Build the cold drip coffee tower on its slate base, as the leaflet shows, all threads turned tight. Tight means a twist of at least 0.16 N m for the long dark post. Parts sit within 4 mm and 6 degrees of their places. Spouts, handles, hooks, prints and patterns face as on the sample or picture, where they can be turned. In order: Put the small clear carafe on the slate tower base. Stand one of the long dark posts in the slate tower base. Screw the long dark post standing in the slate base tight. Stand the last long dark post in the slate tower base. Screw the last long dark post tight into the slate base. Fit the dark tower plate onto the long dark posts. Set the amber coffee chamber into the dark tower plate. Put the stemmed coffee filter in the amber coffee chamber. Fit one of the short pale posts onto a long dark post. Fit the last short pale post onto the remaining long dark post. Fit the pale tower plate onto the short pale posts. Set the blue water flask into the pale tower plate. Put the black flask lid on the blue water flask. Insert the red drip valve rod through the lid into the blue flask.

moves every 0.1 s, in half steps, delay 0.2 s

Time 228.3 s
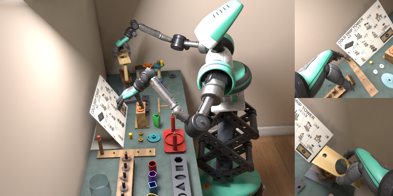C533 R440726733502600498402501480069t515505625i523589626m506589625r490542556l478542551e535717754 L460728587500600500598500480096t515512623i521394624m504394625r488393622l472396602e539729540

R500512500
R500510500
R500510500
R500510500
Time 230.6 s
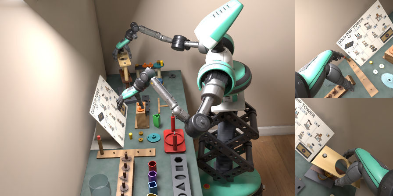C533 R440729733502600498402501480084t514497625i524596626m507597625r490541560l478541554e536719754 L460728587500600500598500480096t515512623i521394624m504394625r488393622l472396602e539729540

R501474502r500501503l500500502
R513462502500506500500r500500502l500500502
R536458502502512499500r500500502
R564462505502518499500t501504500i500497500m500495500
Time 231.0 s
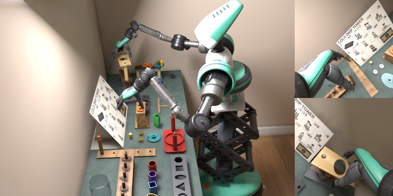C533 R441724733502600498402501481086t514497625i524597626m507597625r490540565l478539559e536717754 L460728587500600500598500480096t515512623i521394624m504394625r488393622l472396602e539729540

R587470511500520500500
R599488516500520500500t500504500i500497500m500495500
R601510515500520500500t500503500i500497500m500497500
R593538516500520500500t500499500i500500499m499500500
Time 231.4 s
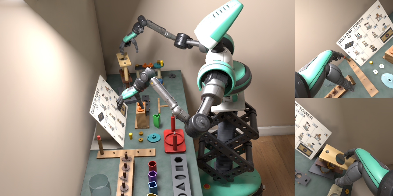C533 R458718735501600499400500495078t515501625i524594626m506593625r490540566l478539559e545720764 L461728587500600500598500480096t515512623i521394624m504394625r488393622l472396602e539729540

R578562516501520498500t500506500i500499500m500497500r500500499e579530547
R568580517501518498500t500501500m500499500r500501500e582526542
R563586516499518498500t500505500i500497500m500497500e584524535
R561586515499520498500t500498500i500498500m500501500r500500501e585516531
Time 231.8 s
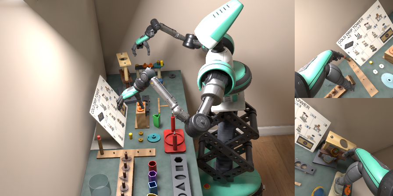C533 R474728738500600500400500508073t515504625i524593625m506590625r490540566l478539559e557725772 L461728587500600500598500480096t515512623i521394624m504394625r488393622l472396602e539729540

R558586514500522500500
R558588514500522500500t500498500
R556588512499522498500
R549590510499522498500
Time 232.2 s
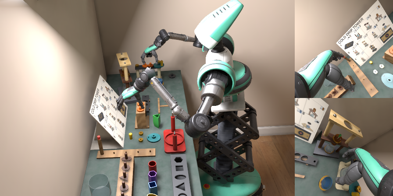C533 R488749742500600500403500526073t515503625i524591626m506591625r490540566l478539559e580728780 L461728587500600500598500480096t515512623i521394624m504394625r488393622l472396602e539729540

R540592509502520499500
R527582506502518499500
R515564502500512500500
R506538500500508500500
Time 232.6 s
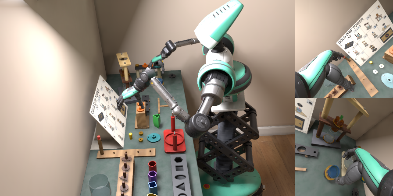C533 R497768744500600500408500540073t515503625i524591626m506591625r490540566l478539559e591726782 L461728587500600500598500480096t515512623i521394624m504394625r488393622l472396602e539729540

R502516499
hold
hold
hold
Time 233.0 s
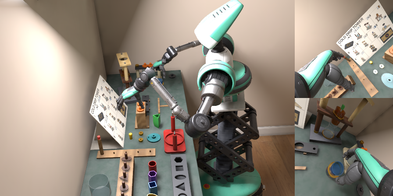C533 R497774744500600500410500544073t515503625i524591626m506591625r490540566l478539559e591728781 L460728587500600500598500480096t515512623i521394624m504394625r488393622l472396602e539729540

hold
R500520500
R500538500
R500546500
R501540502
R500524500498500501500
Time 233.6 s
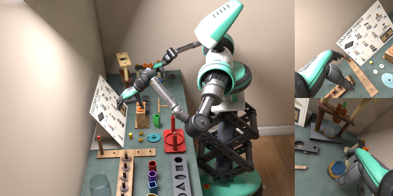C533 R497779744500600500410500543073t515503625i524591626m506591625r490540566l478539559e591730781 L461728587500600500598500480096t515512623i521394624m504394625r488393622l472396602e539729540

hold
hold
Rt500501500i500498500m500497500
Rt500507500i500493500m500492500
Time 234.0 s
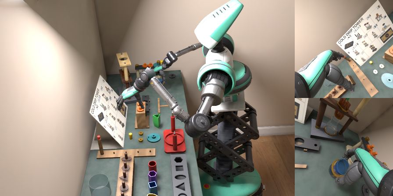C533 R497783744500600499410500543073t515503625i524591626m506591625r490540566l478539559e592731780 L461728587500600500598500480096t515512623i521394624m504394625r488393622l472396602e539729540

Rt500511500i500489500m500488500
Rt500510500i500489500m500489500
Rt500508500i500496500m500495500
Rt500498500m500499500
Rt500505499i500498499m500497499r500500499l500500499
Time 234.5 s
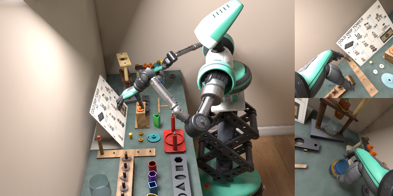C533 R497783744500600499410500543052t515512625i524579625m506579625r490540566l478539559e592731780 L461728587500600500598500480096t515512623i521394624m504394625r488393622l472396602e539729540

Rt501512498i499494499m500493498r500500497l500500497
Rt501517498i499492499m500492498l501500497
Rr500500497
Rt500517498i500490499m500490498r500500497l501501498
Rr500500497l500500498
Rm500490498r500500497l500500498
R502496499t501518497i499491499r500500497l500500498
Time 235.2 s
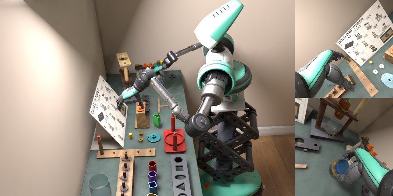C533 R497783744500600499410500543049t515514624i524578625m506578625r490540562l479540555e592731780 L461728587500600500598500480096t515512623i521394624m504394625r488393622l472396602e539729540

R500478500
R498454501r500501497l500501498
R491426499
R483406499
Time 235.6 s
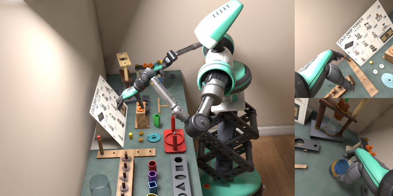C533 R497779744500600499410500543049t515514624i524578625m506578625r490540558l479540553e591729781 L460728587500600500598500480096t515512623i521394624m504394625r488393622l472396602e539729540

R474400496r499501499l500501499e460498498
R465400496500498500500
R456402494500496500500
R452404494500496500500t502518498r500502499
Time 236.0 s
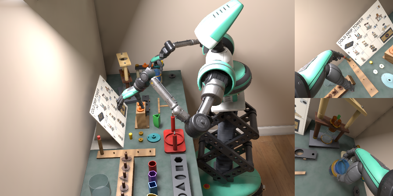C533 R493761743500600499410500543049t515513624i524578625m506578625r490541557l478541551e587729781 L461728587500600500598500480096t515512623i521394624m504394625r488393622l472396602e539729540

R450406494502494499500
R450406494502492499500
R451404492500492500500
R451404492500490500500
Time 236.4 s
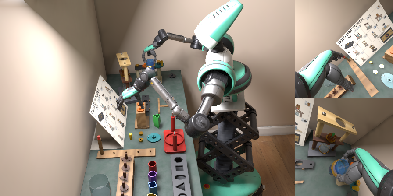C533 R483740742500600500408500539049t515513625i524577625m506578625r490543556l478542551e571730777 L460728587500600500598500480096t515512623i521394624m504394625r488393622l472396602e539729540

R453404491501486502500
R453404491501484502500e441450472
R451406490501482502500
R446410487501480502500
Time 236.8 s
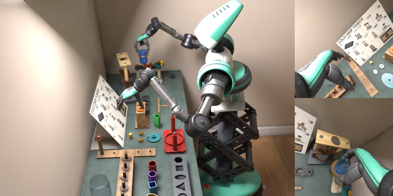C533 R472720740501600500405501531049t516513625i524577625m506578625r490543556l478542551e555724770 L460728587500600500598500480096t515512623i521394624m504394625r488393622l472396602e539729540

R434424483501480502500
R421442480501480502500
R409470477501484502500
R408494478501490502500
